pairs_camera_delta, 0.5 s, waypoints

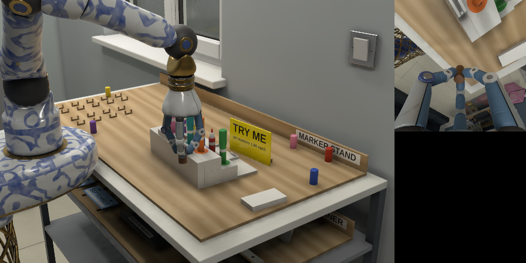R -33 42 1167, 1 93 36, 81 20 -55, 13, tips 0 -16 146, 11 7 146, -13 8 146. Base. Camera 612, -2 -93 -37

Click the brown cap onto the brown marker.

position x=-9 y=-140 z=+139 rotation rx=+0.0 ry=-0.5 rz=-0.1 grip=-13 thumb thumb_x=+0 thumb_y=+18 thumb_z=-9 index index_x=-20 index_y=-13 index_z=-14 middle middle_x=+22 middle_y=-14 middle_z=-16 | base forward=+0 left=+0 turn_left=+0.0
